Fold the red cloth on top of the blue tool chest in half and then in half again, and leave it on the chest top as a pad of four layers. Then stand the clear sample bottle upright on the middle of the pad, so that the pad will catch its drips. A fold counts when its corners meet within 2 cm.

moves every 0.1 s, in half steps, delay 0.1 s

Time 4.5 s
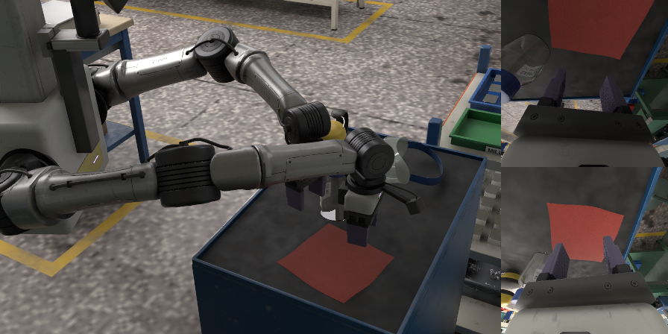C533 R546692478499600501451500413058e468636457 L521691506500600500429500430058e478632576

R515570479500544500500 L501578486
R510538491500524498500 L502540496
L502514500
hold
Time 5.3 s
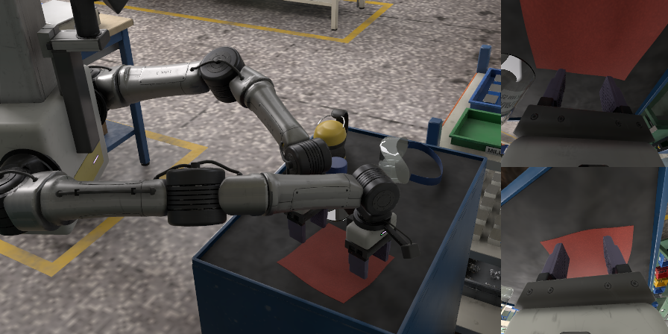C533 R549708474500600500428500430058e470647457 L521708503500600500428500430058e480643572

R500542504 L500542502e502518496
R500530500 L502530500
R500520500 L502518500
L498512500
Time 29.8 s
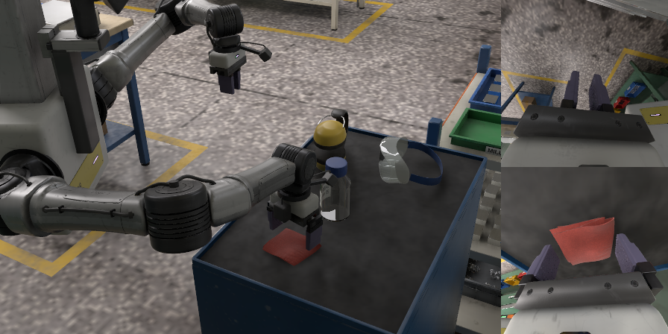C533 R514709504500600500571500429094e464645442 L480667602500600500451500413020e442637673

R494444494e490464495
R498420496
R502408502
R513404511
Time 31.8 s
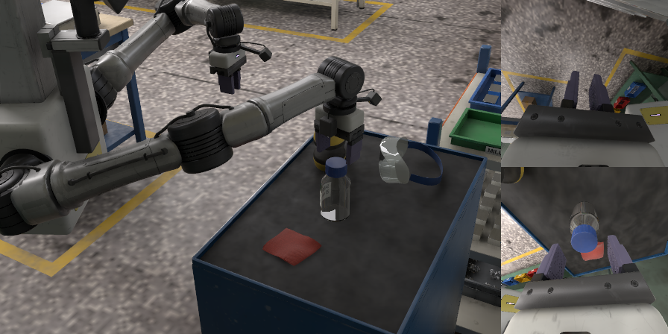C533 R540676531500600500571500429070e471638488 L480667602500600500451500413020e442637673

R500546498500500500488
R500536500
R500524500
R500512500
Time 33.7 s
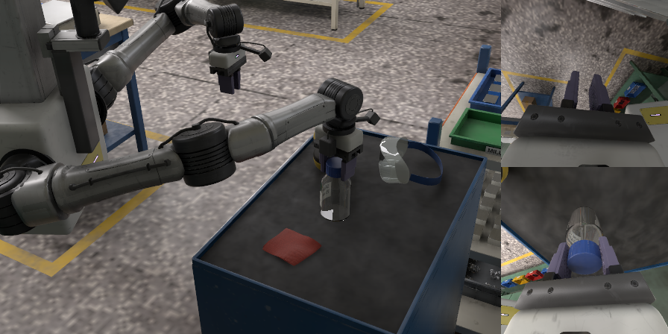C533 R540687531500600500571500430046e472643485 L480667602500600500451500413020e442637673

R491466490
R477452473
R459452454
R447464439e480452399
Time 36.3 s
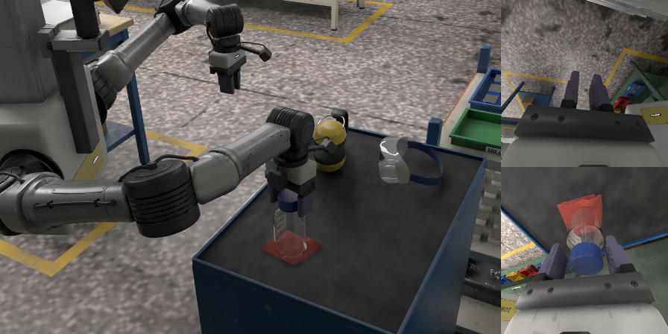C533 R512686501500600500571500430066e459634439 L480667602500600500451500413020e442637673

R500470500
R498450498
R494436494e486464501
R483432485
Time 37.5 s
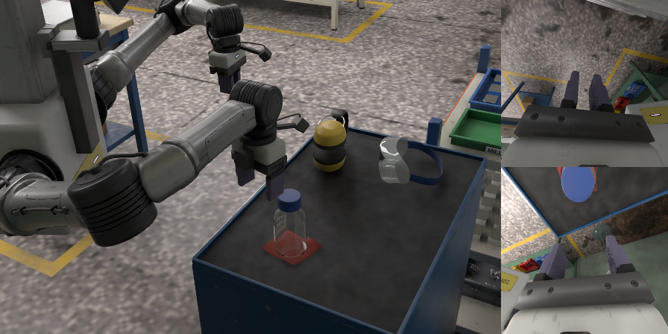C533 R497665486500600500571500430066e445624424 L480667602500600500451500413020e442637673

hold
hold
hold
hold
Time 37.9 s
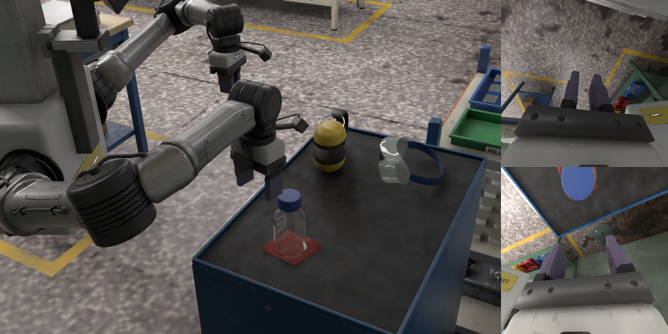C533 R497665486500600500571500430066e445624424 L480667602500600500451500413020e442637673

hold
hold
hold
hold
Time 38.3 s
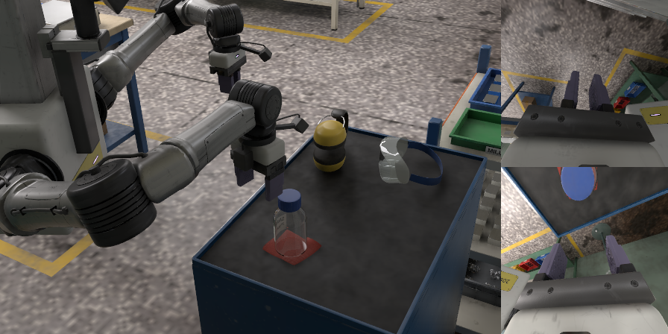C533 R497665486500600500571500430066e445624424 L480667602500600500451500413020e442637673

done
